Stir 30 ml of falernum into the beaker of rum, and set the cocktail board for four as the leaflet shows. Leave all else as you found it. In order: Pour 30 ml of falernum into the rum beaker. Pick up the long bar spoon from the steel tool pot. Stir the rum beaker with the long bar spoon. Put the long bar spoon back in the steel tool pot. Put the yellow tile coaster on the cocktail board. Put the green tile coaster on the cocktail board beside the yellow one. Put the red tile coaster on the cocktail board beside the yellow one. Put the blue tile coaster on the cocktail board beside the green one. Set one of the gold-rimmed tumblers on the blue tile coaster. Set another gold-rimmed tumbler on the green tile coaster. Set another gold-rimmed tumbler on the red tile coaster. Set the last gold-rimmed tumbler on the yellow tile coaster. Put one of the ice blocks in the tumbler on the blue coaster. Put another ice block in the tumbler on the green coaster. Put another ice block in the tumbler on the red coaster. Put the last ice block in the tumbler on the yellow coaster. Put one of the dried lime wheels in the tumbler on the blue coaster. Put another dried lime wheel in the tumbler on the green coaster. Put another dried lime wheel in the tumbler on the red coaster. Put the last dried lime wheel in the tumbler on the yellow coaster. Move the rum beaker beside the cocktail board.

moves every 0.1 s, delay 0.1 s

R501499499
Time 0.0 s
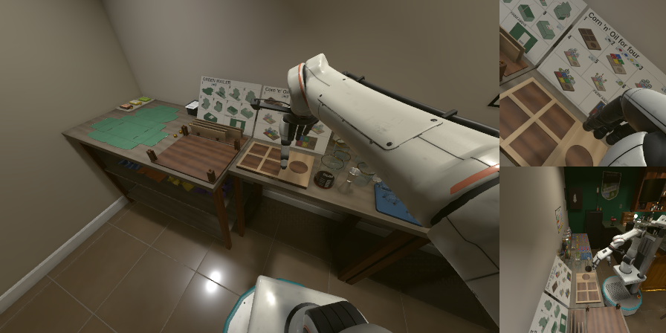C544 R532593370500600500523500597136t521485675i530648677m506649678r482650673l460647646e549535235

B504496494
B514488479
R502500501 B525478462
B530471453
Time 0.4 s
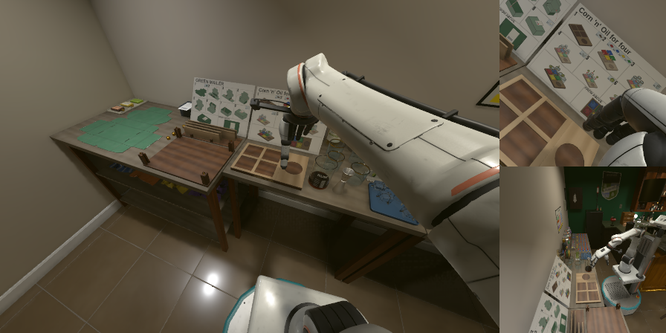C544 R533592370501600500523500597136t521484675i530648677m506649678r482650673l460647646e549535235

B530471454
B523479464
B511490482
hold
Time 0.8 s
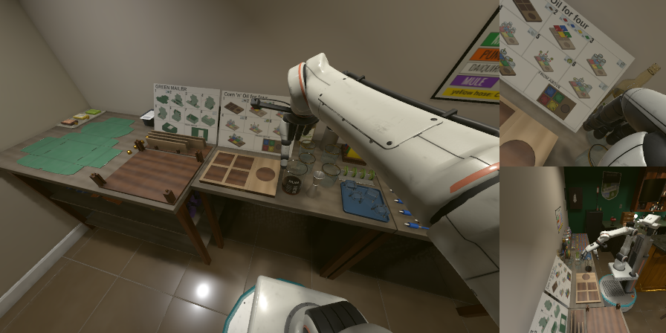C544 R532593370499600499523501597136t521484675i530649677m506649678r482650673l460647646e548535234

hold
hold
hold
hold
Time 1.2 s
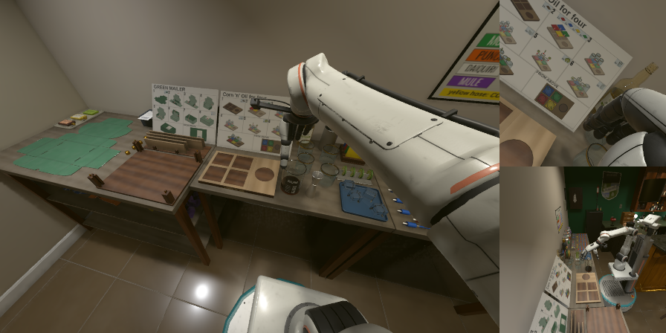C544 R532593370500600500523500597136t521484675i530649677m506649678r482650673l460647646e549535235

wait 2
Ri501500500r500491501l500499501
Ri502500500m501500500r500454496l502475509
Ri503500500m503500500r502414462l507431500
Ri503500500r503423433l510412463
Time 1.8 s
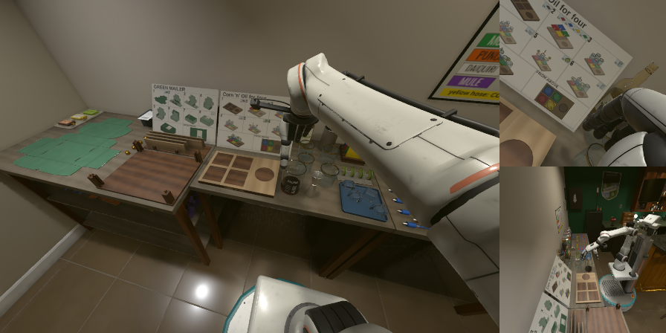C544 R532593370500600500523500597136t521485675i531648677m506649678r482635674l461641649e549535235

Rr502458430l507438436
Rr502491458l503477441
Rr501499485l500501473
Rr501499496l501501492
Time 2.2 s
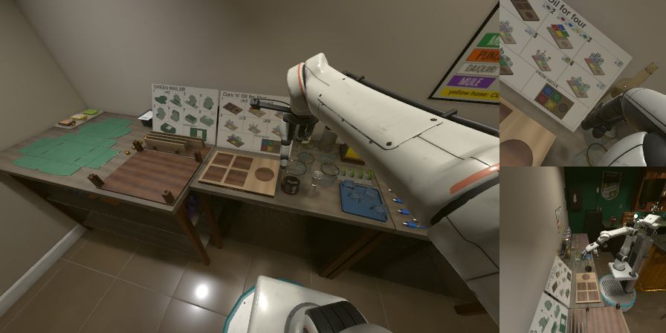C544 R532593370500600500523500597136t521484675i534648677m509649678r486557597l469555590e549535235

R504499497499500501500t500505501i500492501m500495500r500500498l501500497
R511498493497501504500t500510501i500487501m500489500
R520497486494503507500t500511501i500486500m500488500l500500498
R530495479491504511500t500513500i500489500m500488500
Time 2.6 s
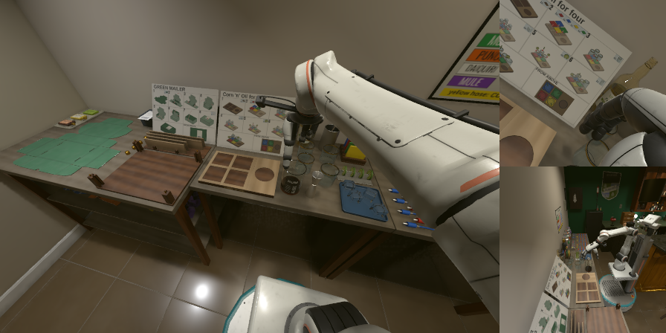C544 R535592368496600497524504597126t522492676i534637678m509642678r486557594l470555585e549535235

R537494474490504514500t500511500i500495500m500489500
R540494472491504516500t500506500i500496500m500495500
R540494471492503517500t500504500m500496500
R538494472495502517500t500507500i500496500r500500499l501500499
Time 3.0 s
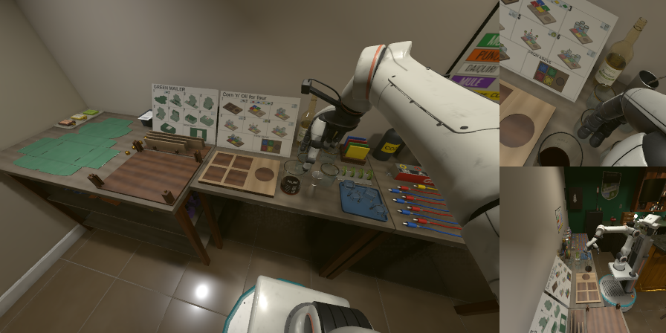C544 R549590356474595485526522594105t522503677i534629678m509630678r486557594l469555585e544535233

R538494472497503517500t500502500i500499500m500499500r500500499l501500500
R537495471500503516500m500499500r500501500
R536496472502502516500i500501500r500500501
R535496472505503516500t500498500
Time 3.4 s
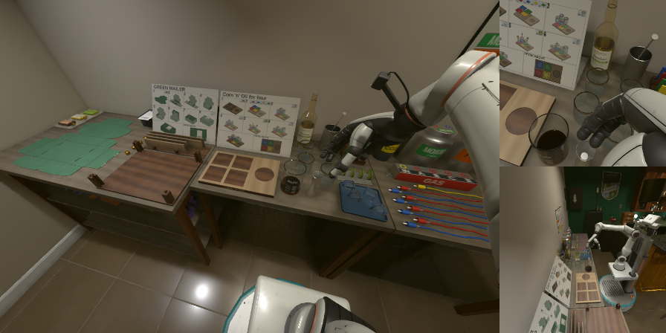C544 R564587344450585485523529593101t522506677i534627678m509629678r486557594l470555585e537535235

R534496472507504515500
R533496471510504514500
R533496471512504514500
R533497471515506514500
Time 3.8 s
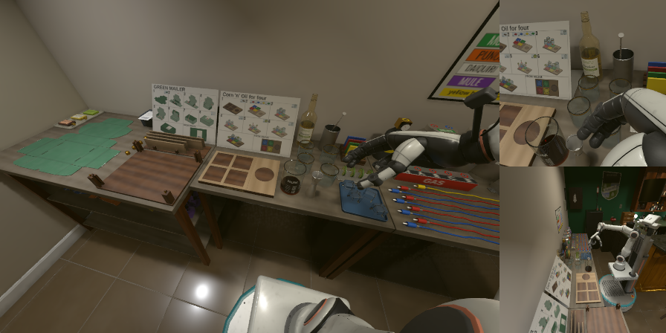C544 R578584333431573501523521595102t522505677i534628678m509629678r486557594l470555585e533535241

R532497471517507512500
R525497476515506509500
R517498483510504506500
R508500492505502503500
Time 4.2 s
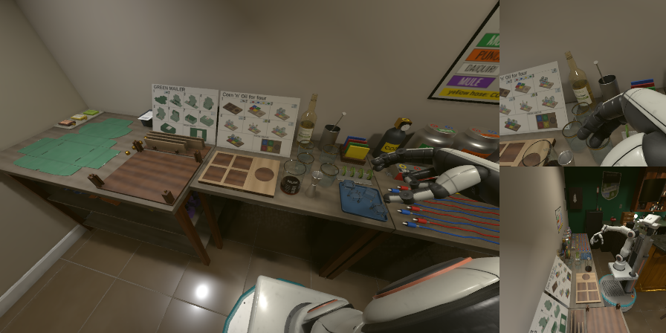C544 R589581324422558525531501595102t522505677i534628678m509629678r486557594l470555585e533534247

R502501498
hold
R500500500
hold
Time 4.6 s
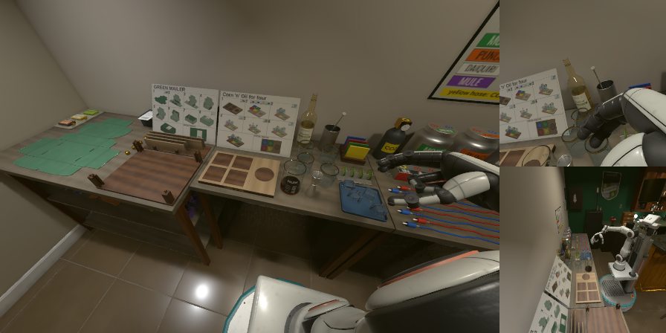C544 R591581323422556527532499595102t522505677i534628678m509629678r486557594l470555585e534534248

B499495500
B499485500
B498472500
B497460500
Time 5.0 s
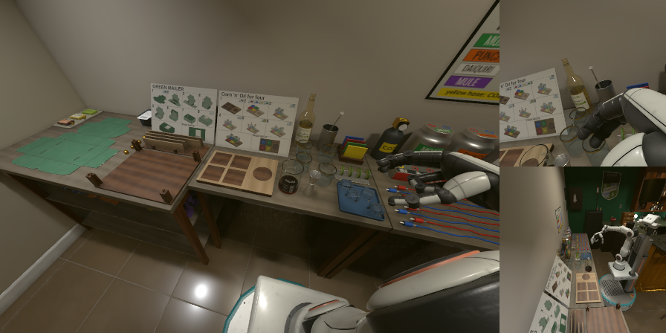C544 R591581322422556527532500595102t522505677i534628678m509629678r486557594l470555585e535534248

B496451499
B496443499
B495438500
B495438500
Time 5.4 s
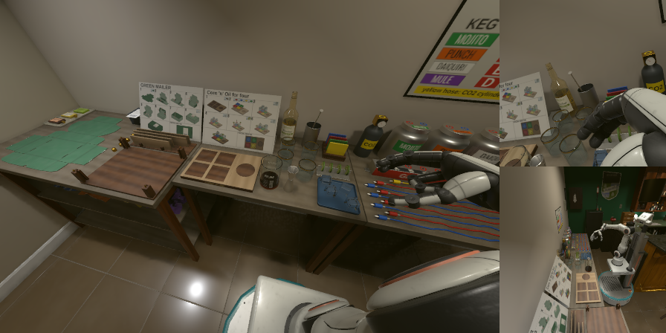C544 R591581323422556527532500595102t522505677i534628678m509629678r486557594l470555585e531534249

B495438500
B496441500
B496448500
B496455499
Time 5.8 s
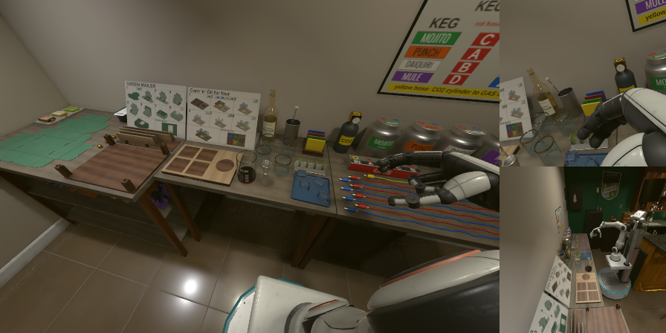C544 R591581323422556527532500595102t522505677i534628678m509629678r486557594l470555585e532534249

B497466499
B499480500
B500492500
hold
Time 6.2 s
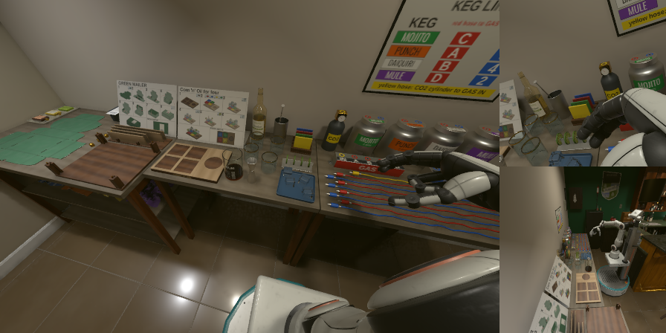C544 R591581323421556527532500595102t522505677i534628678m509629678r486557594l470555585e534534248

hold
hold
hold
R500502500
R500508500e500509500
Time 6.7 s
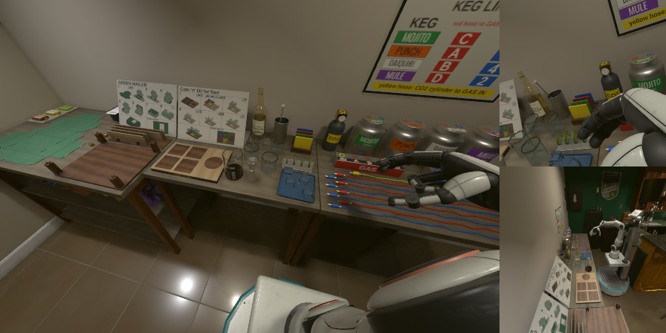C544 R591581323422556527532500595102t522505677i534628678m509629678r486557594l470555585e535534248

R500517500e500518500
R499523500e500522500
R499524500e501521500
R500524500e501521500
